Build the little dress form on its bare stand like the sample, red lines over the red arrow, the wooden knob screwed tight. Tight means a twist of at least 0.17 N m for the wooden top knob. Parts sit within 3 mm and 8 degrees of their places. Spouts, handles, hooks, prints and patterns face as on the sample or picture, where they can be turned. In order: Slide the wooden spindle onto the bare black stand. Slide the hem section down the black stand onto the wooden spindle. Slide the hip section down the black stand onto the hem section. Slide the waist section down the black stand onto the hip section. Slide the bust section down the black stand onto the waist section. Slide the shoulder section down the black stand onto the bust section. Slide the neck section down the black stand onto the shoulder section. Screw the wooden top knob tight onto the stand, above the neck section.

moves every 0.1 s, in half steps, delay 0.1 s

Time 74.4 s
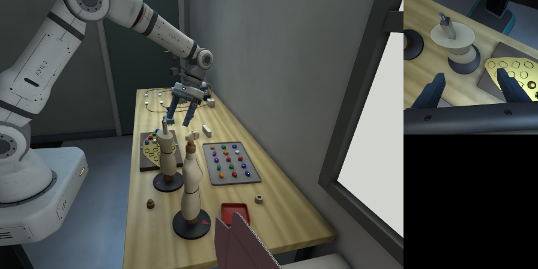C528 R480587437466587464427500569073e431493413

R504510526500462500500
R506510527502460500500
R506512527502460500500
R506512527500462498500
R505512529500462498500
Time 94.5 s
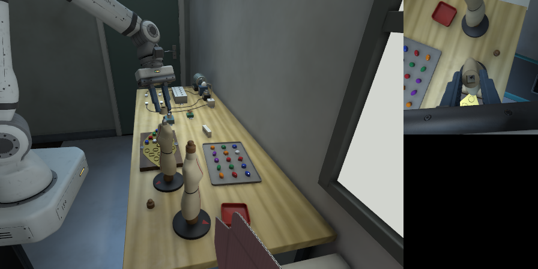C528 R472568419524590463416499446025e393471391

R500510500
R500520498502498500500
R500526498
R500524498
R500524500
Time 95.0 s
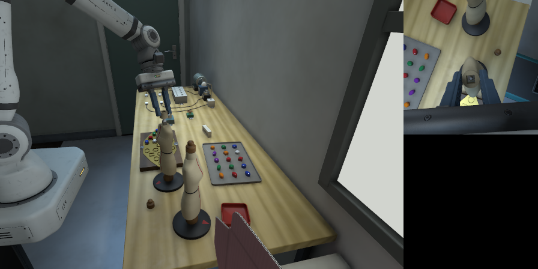C528 R472573419524590464417500445025e394471392

R500524500
R500522500
R500518500
R500512500
R500506500
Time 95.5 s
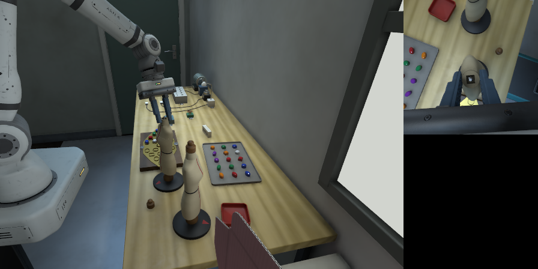C528 R473578419524590464417500445025e397472394

R500502500
hold
hold
R500502500500500500517
hold
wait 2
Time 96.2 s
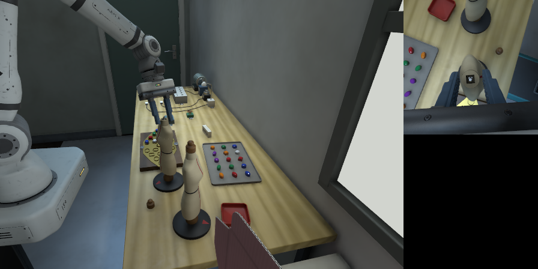C528 R472579419524590464417500445038e397472394

hold
hold
R500486502500500500510
R499460506
R511454493502504498500
R534470461506510501500
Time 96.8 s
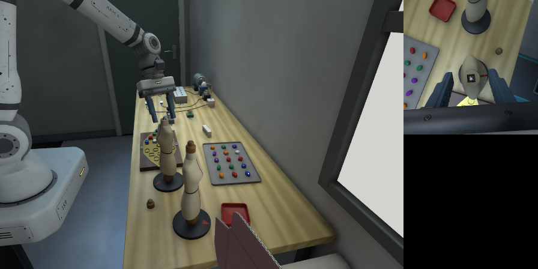C528 R473575420524590464417500445052e396472393

R550500434512514501500
R553530425520518502500
R541550425524522502500
R531562429524522502500
R514572435522522504500
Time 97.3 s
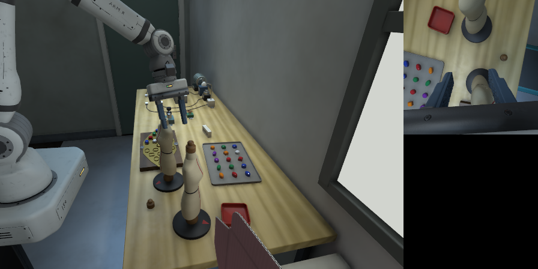C528 R483577404518595473410505457052e400472388

R491580443520520506500
R468584455519516508500
R453584467517514508500
R442582478515514507500
R435582488515512507500
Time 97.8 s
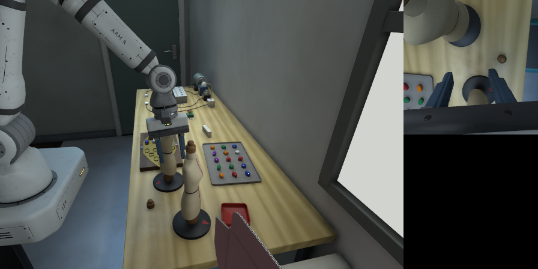C528 R480598391509599489404506474052e408474384

R434582494513510507500
R436584498511510509500
R448580501507508509500
R466574501505504507500
R482552500
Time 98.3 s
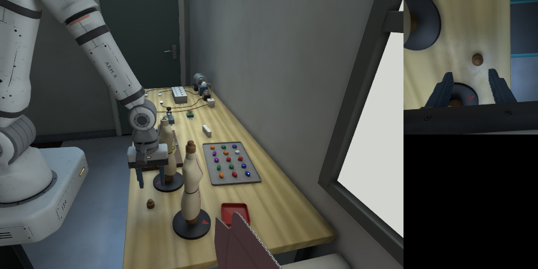C528 R463620389501600499401501485052e419479384

R492524499
hold
hold
R502500500500502500500
hold
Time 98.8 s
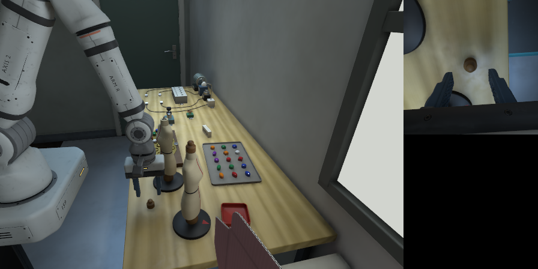C528 R461627389500600501401500485052e425482384

hold
R500518500
R500538500
R500546500
R500542500498500500486
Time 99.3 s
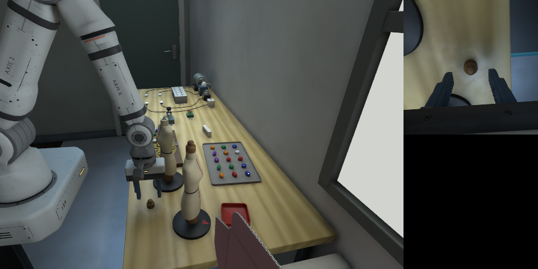C528 R461631389500600501401500486052e429484385

R500532500
R500522502
R500512500
hold
hold
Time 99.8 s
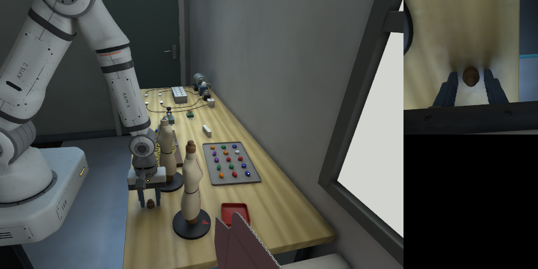C528 R461639389500600500401500486038e436489386

R500498500500500500479
hold
hold
hold
hold
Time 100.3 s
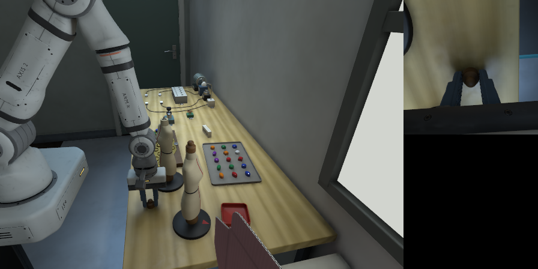C528 R461638389500600500401500486024e436489386

hold
R498472498500500500490
R499442494500498500500
R495418489500488500500
R493412487500476500500
R493416487500468500500
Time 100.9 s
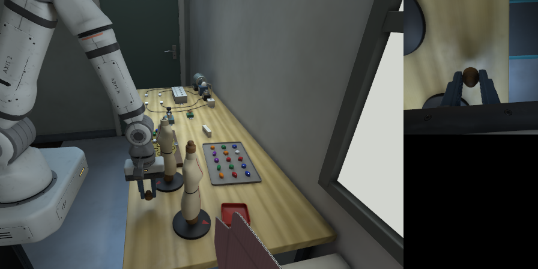C528 R460626388500600500402500480024e426482384

R493424487500464502500
R495428489500464502500
R499428492500464500500
R499426494500464500500
R498426496500462500500
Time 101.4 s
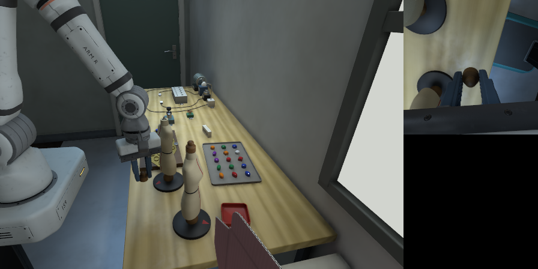C528 R459606385500600500414500450024e405473380

R500428500500462500500
R500430504500464500500
R501428508500464500500
R505428513500464502500
R508432521500464502500
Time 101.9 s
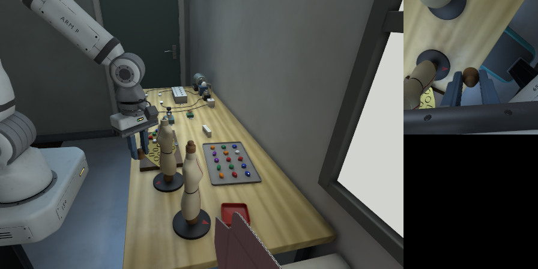C528 R459586386500600500435500424024e388469379

R510436527500464500500
R513438533500462500500
R514442541500462500500
R517452550500464500500
R521460556500464500500
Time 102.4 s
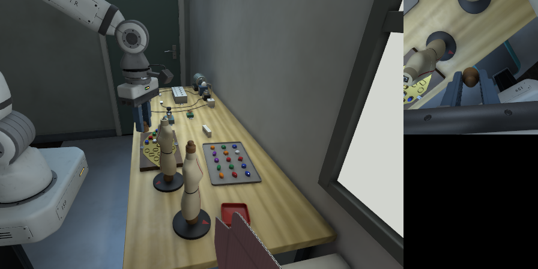C528 R463570394500600499465499406024e381469379

R522468560500464500500
R524474563502464500500
R524482567502464500500
R524488569500466500500
R522492564500478500500
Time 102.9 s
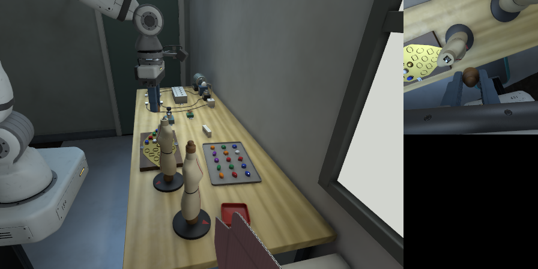C528 R469563411500600499497499400024e386469381

R519496552502488500500
R511498529
hold
R498500500500500500500
hold
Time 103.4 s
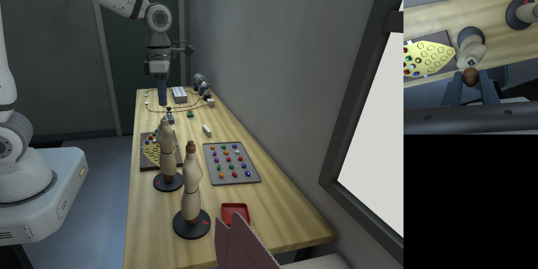C528 R472562420500600500506500400024e392470385

R500504500
R500518498500492500500
R500534498500484500500
R500538498500480500500
R500534500500482500500
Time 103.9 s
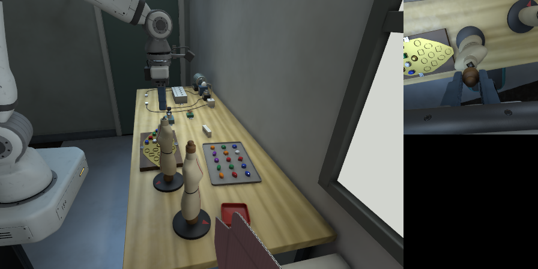C528 R472567420500600500513500401024e393470385

R500526500500490500500
R500518500500496500500
R500514500
R500514500
hold
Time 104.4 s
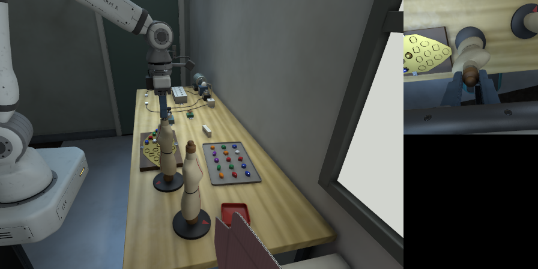C528 R472573420500600500520500402024e396471386

hold
hold
R500502500500546500500
R500502500500594500500
R500502500500614500500
R500502500500616500500
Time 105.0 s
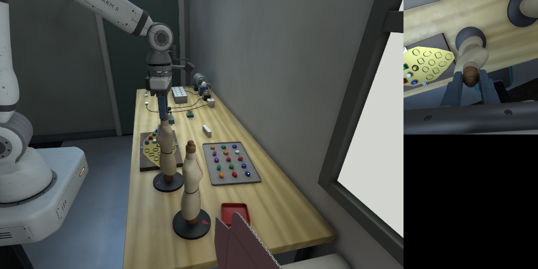C528 R472573420500600500488500401024e396471387

R500502500500616500500
R500502500500616500500
R500502500500616500500
R500502500500616500500
R500502500500616500500
